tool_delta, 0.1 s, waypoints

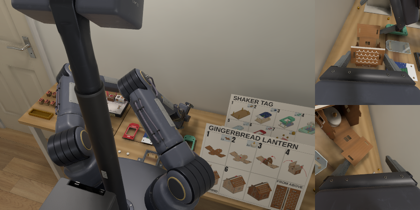R 152 890 868, 40 70 59, 41 -71 57, 110. L 11 908 915, 75 64 -17, -22 0 -97, 96. Base. Camera 974, 0 68 73, 100 0 0

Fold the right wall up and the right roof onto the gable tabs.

R524519490519522494500 L500500500500498501498 B500500500
